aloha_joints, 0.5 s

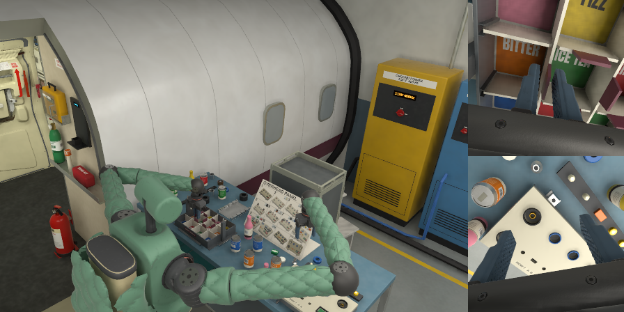R joints 112 54 -105 108 103 -89 -9, 738 -289 240, 0 0 -100, 87 -49 0, 76. L joints 85 73 -92 124 85 -85 52, 611 386 54, 0 0 -100, 1 -100 0, 16. Torso joints 661. Base. Camera -604 -1103 1447, 63 62 -46, 71 -70 3
[1.488, 1.276, -1.609, 2.164, 1.480, -1.486, 0.899, 0.15, 1.962, 0.951, -1.833, 1.890, 1.798, -1.550, -0.149, 0.69, 0.661, 0.000, 0.000, 0.000]

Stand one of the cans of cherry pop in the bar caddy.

[1.572, 1.294, -1.507, 2.174, 1.603, -1.623, 0.886, 0.15, 1.962, 0.951, -1.833, 1.891, 1.798, -1.550, -0.148, 0.69, 0.661, 0.000, 0.000, 0.000]
